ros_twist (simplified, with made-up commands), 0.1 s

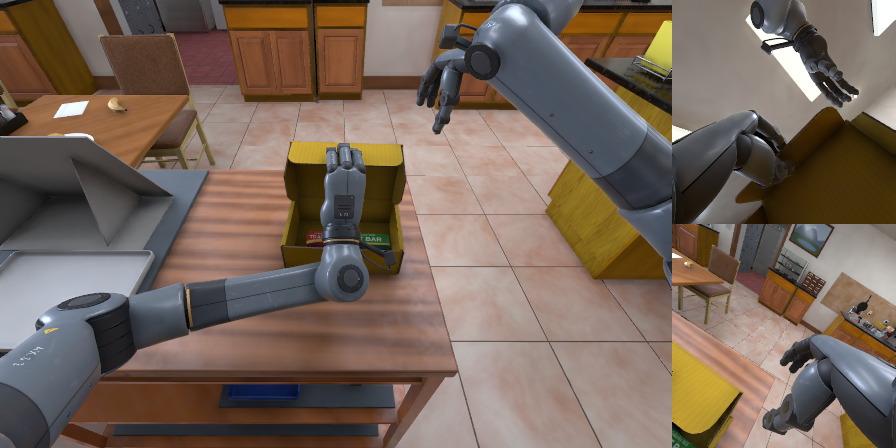R 675 -179 1148, 10 16 -98, 99 5 11, 70, tips 16 3 123, 27 90 124, 6 90 125, -16 90 121. L 618 -21 1076, 99 8 -7, -7 8 -99, 6, tips 17 -39 123, 25 -62 125, 6 -61 125, -14 -58 121. Base. Head 0 45. Camera 131 -1 1398, 71 0 -71, 0 -100 0

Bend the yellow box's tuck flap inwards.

right_twist: {linear: {x: 0.009, y: 0.065, z: 0.013}, angular: {x: -0.25, y: -0.01, z: -0.11}}
right_gripper: {position: 0.070}
right_thumb: {thumb_x: 0.000, thumb_y: 0.000, thumb_z: 0.000}
right_index: {index_x: 0.000, index_y: 0.000, index_z: 0.000}
right_middle: {middle_x: 0.000, middle_y: 0.000, middle_z: 0.000}
right_ring: {ring_x: 0.000, ring_y: 0.000, ring_z: 0.000}
left_twist: {linear: {x: -0.071, y: 0.102, z: 0.063}, angular: {x: 0.01, y: 0.13, z: -0.10}}
left_gripper: {position: 0.033}
left_thumb: {thumb_x: 0.000, thumb_y: 0.059, thumb_z: -0.003}
left_index: {index_x: 0.006, index_y: -0.074, index_z: -0.008}
left_middle: {middle_x: 0.000, middle_y: -0.058, middle_z: -0.004}
left_ring: {ring_x: -0.011, ring_y: -0.074, ring_z: 0.001}
cmd_vel: {linear: {x: 0.000, y: 0.000}, angular: {z: 0.00}}
head: {pan: 0.00, tilt: 0.00}
